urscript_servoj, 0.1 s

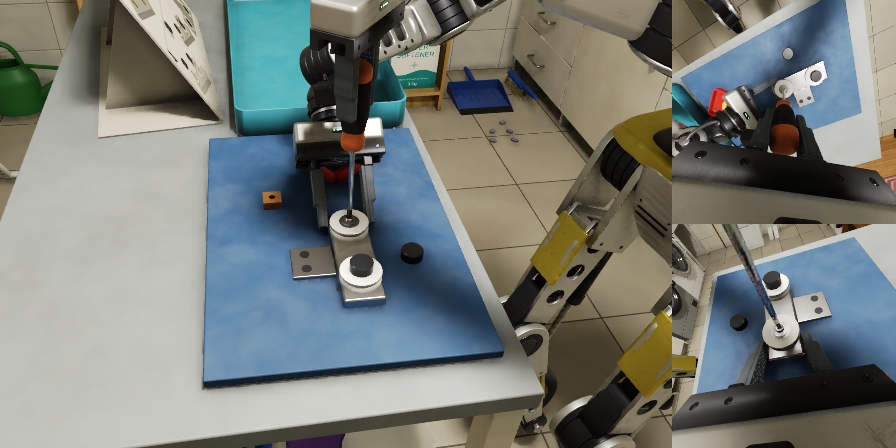R joints 35 34 -43 91 -95 62 -51, 481 -66 32, 14 76 -63, 98 -19 -1, 48. L joints 99 0 -88 65 -83 96 17, 484 -47 207, 0 0 -100, 75 67 1, 29. Torso joints 437. Camera 703 488 530, -27 -71 -65, -94 33 2
servoj([0.6130, 0.5973, -0.7453, 1.5889, -1.6522, 1.0756, -0.8940]) # right
rq_move(145) # right
servoj([1.7200, 0.0034, -1.5365, 1.1275, -1.4553, 1.6680, 0.2899]) # left
rq_move(188) # left
set_torso([0.437])

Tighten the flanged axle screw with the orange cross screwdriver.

rq_move(168) # right
servoj([1.7089, 0.0013, -1.5251, 1.1286, -1.4704, 1.6707, -0.1779]) # left
rq_move(211) # left
